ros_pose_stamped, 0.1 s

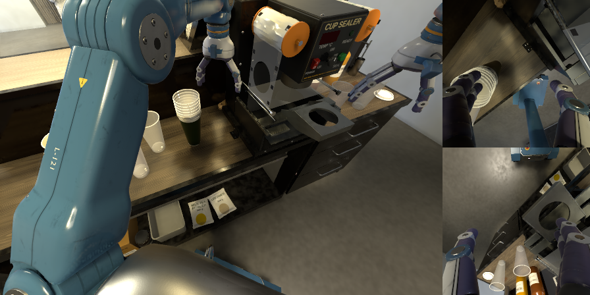R 669 -226 323, 3 0 -100, 0 100 0, 126, tips 0 -75 146, 12 74 147, -12 74 147. L 656 238 281, 0 0 -100, -1 -100 0, 117, tips 0 67 146, 12 -66 147, -12 -66 147. Camera 149 28 608, 59 24 -77, 37 -93 -1
right_pose: {position: {x: 0.6693, y: -0.2257, z: 0.3230}, orientation: {x: 0.000, y: 1.000, z: 0.000, w: 0.013}}
right_gripper: {position: 0.1261}
right_thumb: {thumb_x: 0.0000, thumb_y: -0.0749, thumb_z: 0.1456}
right_index: {index_x: 0.0115, index_y: 0.0736, index_z: 0.1467}
right_middle: {middle_x: -0.0115, middle_y: 0.0736, middle_z: 0.1467}
left_pose: {position: {x: 0.6561, y: 0.2375, z: 0.2806}, orientation: {x: -1.000, y: 0.003, z: 0.002, w: 0.001}}
left_gripper: {position: 0.1166}
left_thumb: {thumb_x: 0.0000, thumb_y: 0.0674, thumb_z: 0.1464}
left_index: {index_x: 0.0115, index_y: -0.0664, index_z: 0.1473}
left_middle: {middle_x: -0.0115, middle_y: -0.0664, middle_z: 0.1473}

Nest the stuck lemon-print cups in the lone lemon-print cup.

right_pose: {position: {x: 0.6687, y: -0.2252, z: 0.3226}, orientation: {x: 0.000, y: 1.000, z: 0.000, w: 0.013}}
left_pose: {position: {x: 0.6383, y: 0.2785, z: 0.2813}, orientation: {x: -1.000, y: 0.012, z: 0.022, w: 0.003}}
left_gripper: {position: 0.1153}
left_thumb: {thumb_x: 0.0000, thumb_y: 0.0664, thumb_z: 0.1454}
left_index: {index_x: 0.0115, index_y: -0.0634, index_z: 0.1463}
left_middle: {middle_x: -0.0115, middle_y: -0.0634, middle_z: 0.1463}
